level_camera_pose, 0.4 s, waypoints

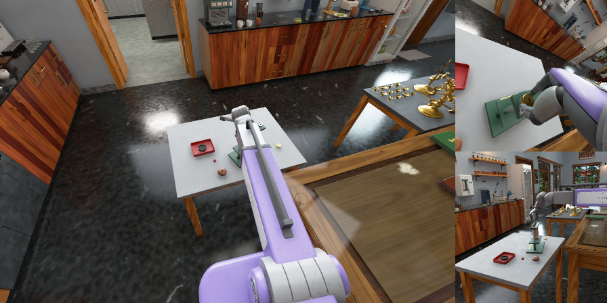R 73 688 735, 0 100 -1, 29 1 96, 5, tips 21 28 121, 15 65 123, 7 32 71, -8 28 66, -17 31 57. Base. Head -12 49. Camera 920, 0 75 66, 100 0 0
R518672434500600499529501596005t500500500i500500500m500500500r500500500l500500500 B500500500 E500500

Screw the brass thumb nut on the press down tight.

R518672434500600500587500550000t500523491i504475493m500500498r500501497l500500501
